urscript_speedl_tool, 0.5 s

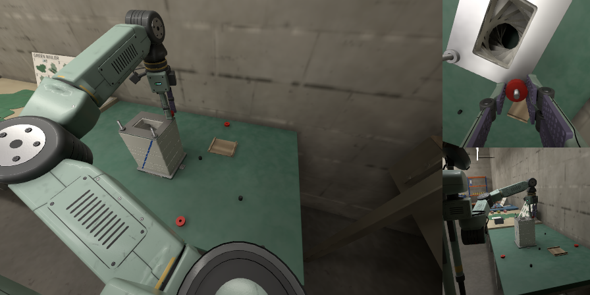R -189 320 497, 0 100 0, -16 0 99, 30. Base. Camera 571, 0 71 70, 100 0 0

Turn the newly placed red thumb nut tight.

speedl(in_tool([0.003, 0.000, 0.000, 0.00, 0.01, 2.21]), a=5)
rq_move(255)
set_base([0.000, 0.000, 0.000])
